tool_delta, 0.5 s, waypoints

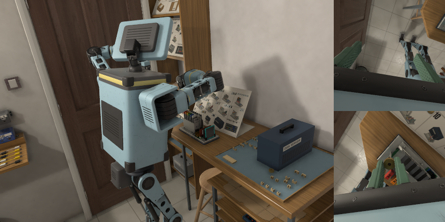R 57 631 1540, 1 98 18, 100 0 -7, 22. L -208 442 1721, 0 100 0, 60 0 -80, 110. Base. Camera 791, -4 39 92, 99 12 0

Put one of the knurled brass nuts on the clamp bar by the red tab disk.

R500500503500500500515 L500500500 B500500500
